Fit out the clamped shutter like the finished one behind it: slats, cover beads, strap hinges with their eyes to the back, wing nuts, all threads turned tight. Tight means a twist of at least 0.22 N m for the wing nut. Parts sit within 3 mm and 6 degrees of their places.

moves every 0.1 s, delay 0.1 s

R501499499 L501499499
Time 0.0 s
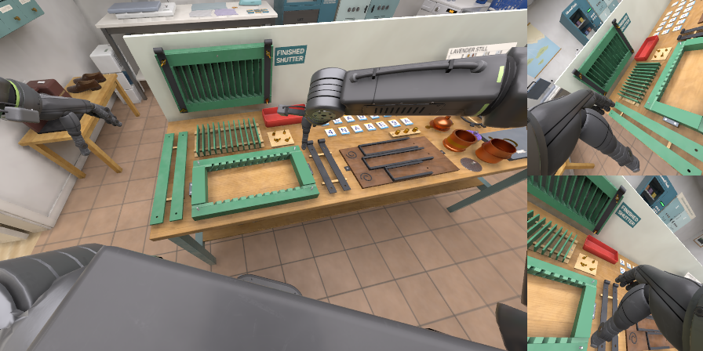C554 R527586347500600500522500598081t513490603i518589604m503590605r489590602l476588586e585522286 L402568327500600500478500403081t513510603i518411604m503410605r489410602l476412586e370558243

R501497499 L501496499
R501490499e499491500 L501490498e500491501
R501481498e500483500 L501481498e500483501
R501472498e500475500 L501472498e500475502
R501469498e500473500 L501468498e500472503
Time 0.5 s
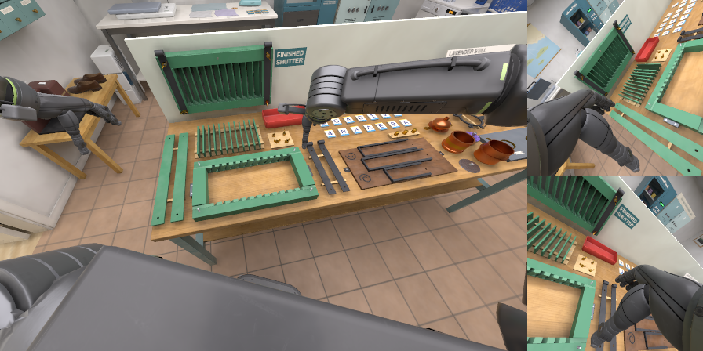C554 R527585347500600500522500598081t513490603i518589604m503590605r489590602l476588586e585523286 L402568326500600500478500403081t513510603i518411604m503410605r489410602l476412586e370559243

R501471499e499473500 L501470499e500473502
R501474499e499475501 L501474499e500474501
R500476499e499476501 L501476499e500475499
R500481499e499478502 L501481499e500476497
hold
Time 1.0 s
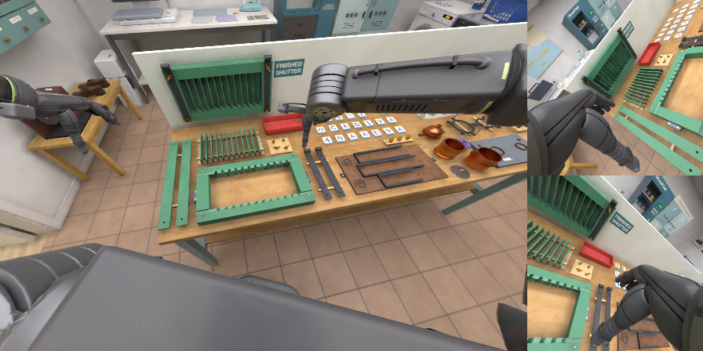C554 R527584347500600500522500598081t513490603i518589604m503590605r489590602l476588586e585522286 L402567327500600500478500403081t513510603i518411604m503410605r489410602l476412586e370559243

hold
R501499498
hold
hold
hold
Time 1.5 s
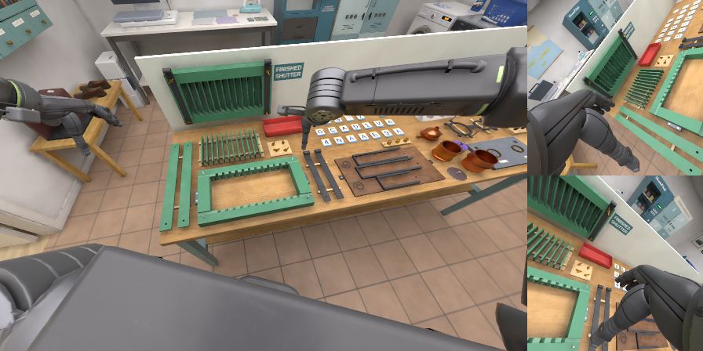C554 R527586347500600500522500598081t513490603i518589604m503590605r489590602l476588586e585522286 L402569327500600500478500403081t513510603i518411604m503410605r489410602l476412586e370558243

hold
B506499504
B515498509
L501499501 B525496515
B533495520
B541494526
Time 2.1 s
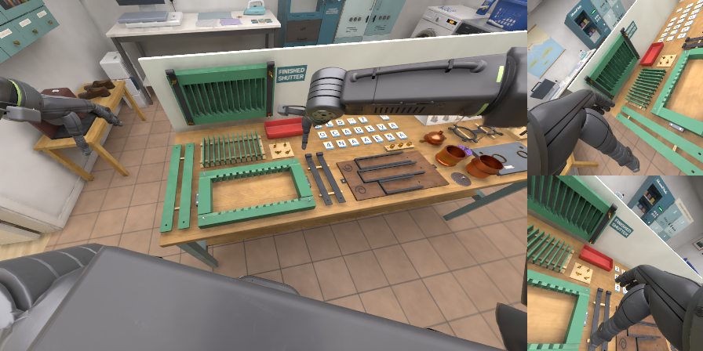C554 R527585348500600500522500598081t513490603i518589604m503590605r489590602l476588586e586522288 L402568327500600500478500403081t513510603i518411604m503410605r489410602l476412586e371558245

B548493530
B553492533
B555492534
B556492535
B555492534
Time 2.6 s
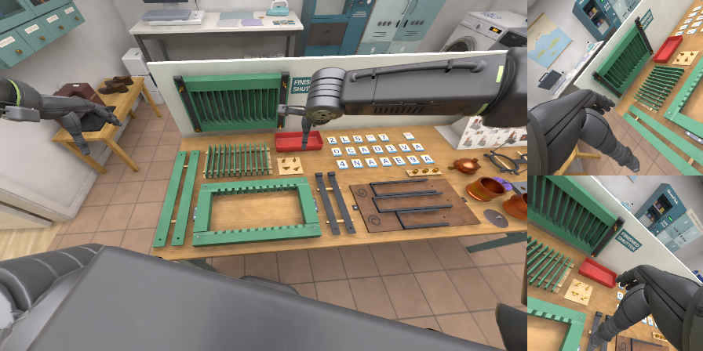C554 R527586347500600500522500598081t513490603i518589604m503590605r489590602l476588586e585522286 L402568327500600500478500403081t513510603i518411604m503410605r489410602l476412586e370558243

B553493533
B549493530
L500499497 B544494527
B536495523
B527496517
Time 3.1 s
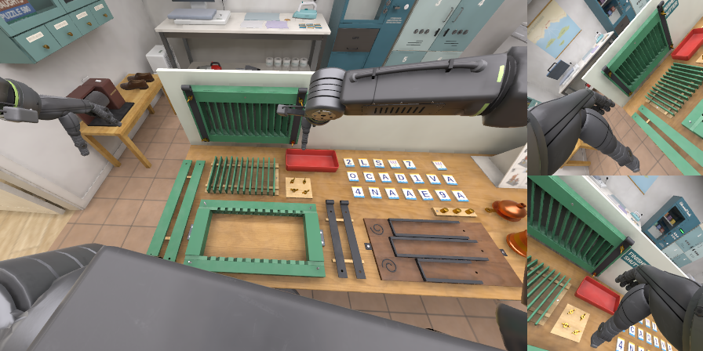C555 R526586347500600500522500598081t513490603i518589604m503590605r489590602l476588586e585522285 L402568326500600500478500403081t513510603i518411604m503410605r489410602l476412586e370558242

B518497511
B509498505
hold
hold
hold
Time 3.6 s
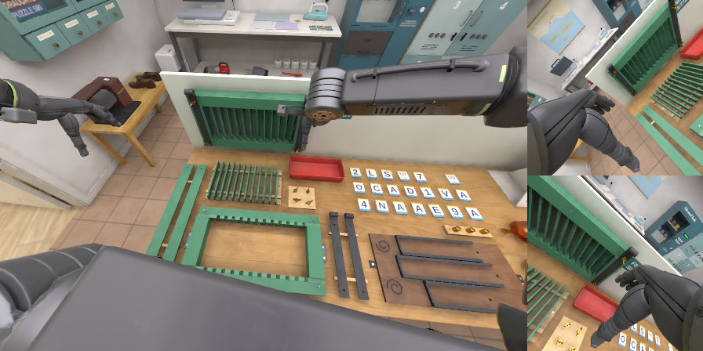C555 R526585346500600500522500598081t513490603i518589604m503590605r489590602l476588586e585522285 L402568326500600500478500403081t513510603i518411604m503410605r489410602l476412586e370558241

hold
hold
hold
R501499498 Lr500504501
Li501500500m501500500r500524499l501513505
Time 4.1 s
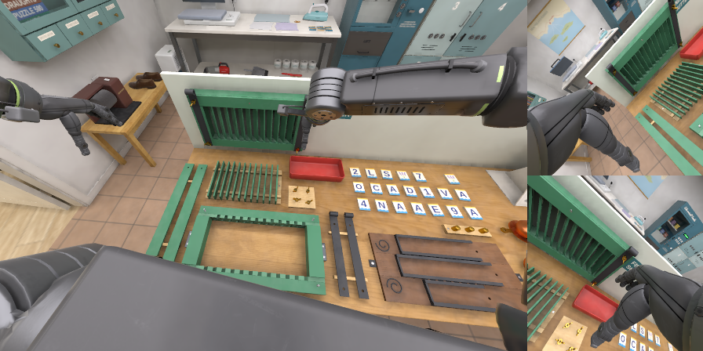C554 R527586347500600500522500598081t513490603i518589604m503590605r489590602l476588586e585522286 L402569327500600500478500403081t513510603i518411604m503410605r489410602l476412586e370558242

Li502500500r501551481l504539502
Lm502500500r502551460l506554482
Lr502531456l504542462
Lr502509470l503518463
hold
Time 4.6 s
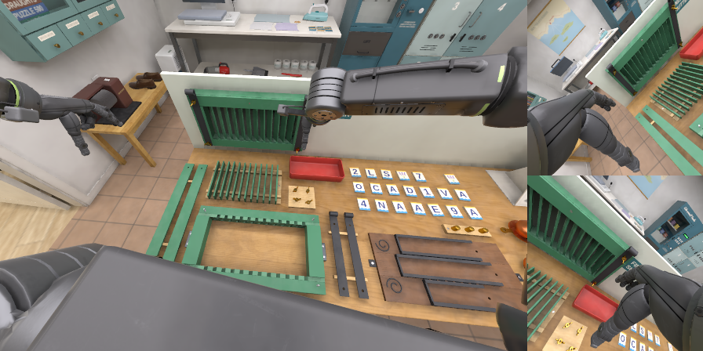C554 R527585347500600500522500598081t513490603i518589604m503590605r489590602l476588586e585522286 L402568327500600500478500403081t513510603i520411604m505410605r491466568l482466572e370558243

Lr500500496l501499495
Ll500500498
Rr500496501
Ri501500500m501500500r500476499l501487505
Ri502500500r501449481l504461502
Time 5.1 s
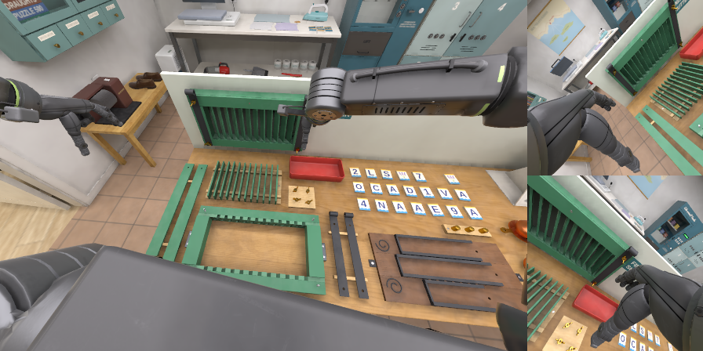C554 R527585347500600500522500598081t513490603i518589604m503590605r489588603l476588586e585522286 L402568327500600500478500403081t513511603i520411604m505410605r491466556l482467551e370558243

Rm502500500r502449459l506446482
Rr503469455l505458462
Rl503482463
Rr500500489
Rl500501495
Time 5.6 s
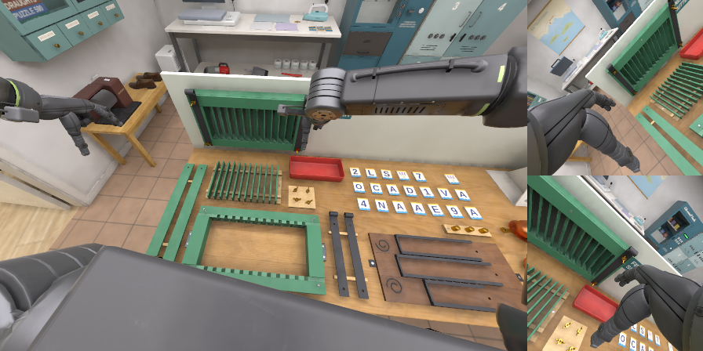C554 R527585347500600500522500598081t513490603i520589604m505590605r492534557l482532554e585522286 L402568327500600500478500403081t513511603i520411604m505410605r491466556l482467551e370558243

Rr500500499l500500498
L501500499
L501503499500501499500
L502507500500501498500e501506501
L503511501499502496500e501511501
L504515503499502495500e502514503
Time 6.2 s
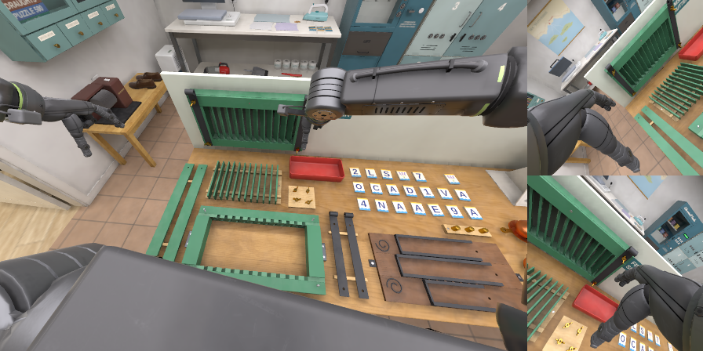C554 R527585347500600500522500598081t513489603i520589604m505590605r492534556l482533551e585522286 L402570327502600500477500403081t513511603i520411604m505410605r491466556l482467551e370558242

L506520505499503494500e503517505
L509524506499505493500e504520506
L513527508499506492500e505523508
L518530509499507491500e506524509
L524533511499508490500e508527513
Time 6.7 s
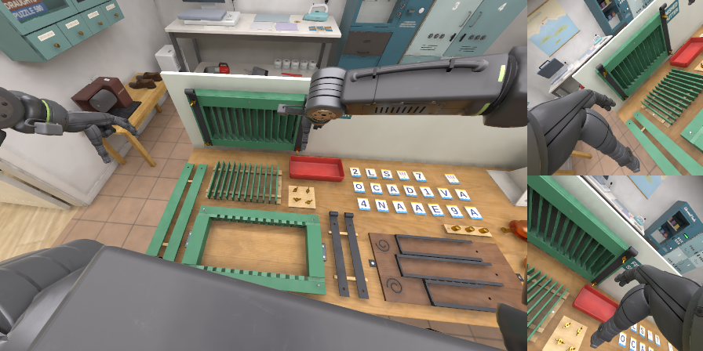C554 R527585347500600500522500598081t513489603i520589604m505590605r492534556l482533551e585522286 L406580330512599497470500404081t513511603i520411604m505410605r491466556l482467551e371566244

L531535512499510489500e510529517
L538535514500512489500e512530521
L545535515500514489500e515531526
L553533516501516490500e517530529
L561532515502518490500e519528533
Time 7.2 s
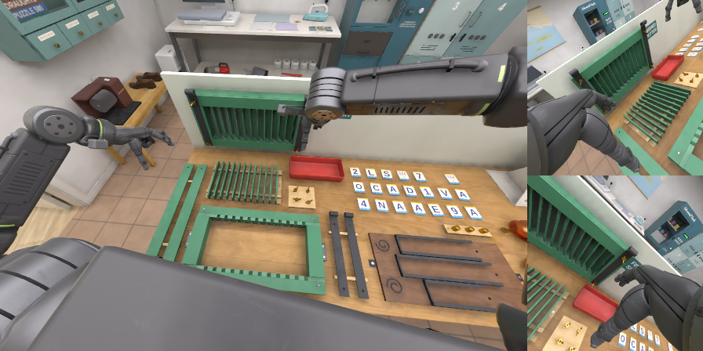C554 R527585347500600500522500598081t513489603i520589604m505590605r492534556l482533551e585522286 L421596336527596492455505411081t513511603i520411604m505410605r491466556l482467551e376579252

L568529514503519491500e520525536
L573525511503520492500e522522539
L576521509504522494500e524517542
L577518505505523496500e525512544
L577516502506523497500e526507545
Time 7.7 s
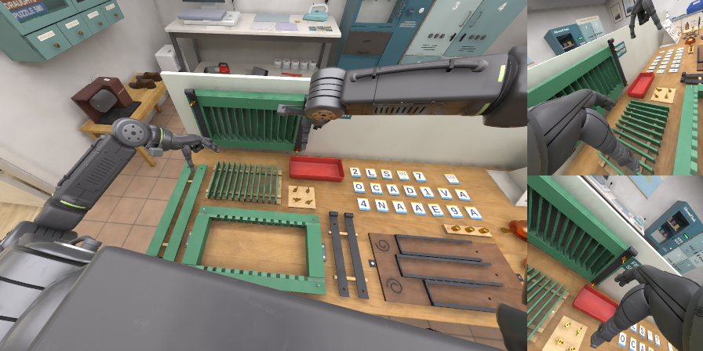C554 R527585347500600500522500598081t513489603i520589604m505590605r492534556l482533551e585522286 L452608342534593485431514429081t513511603i520411604m505410605r491466556l482467551e384589268

L574514498507523499500e526502545
L569512495508523501500e525496544
L563512492509523503500e524491542
L555512491509522505500e523487540
L546513490509520507500e522484537
